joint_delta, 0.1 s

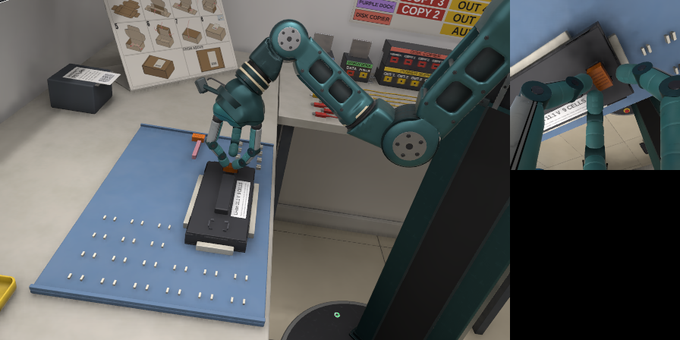R joints 58 12 109 26 -89 142, 337 -319 885, 1 -4 -100, -98 22 -1, 22, tips 0 -12 152, 29 17 153, -10 6 153. Torso joints 699. Base. Camera 769 194 1296, -59 -60 -54, -77 62 14

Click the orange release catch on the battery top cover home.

R520516482516481494499t500500500i500500500m499500500 B500500500
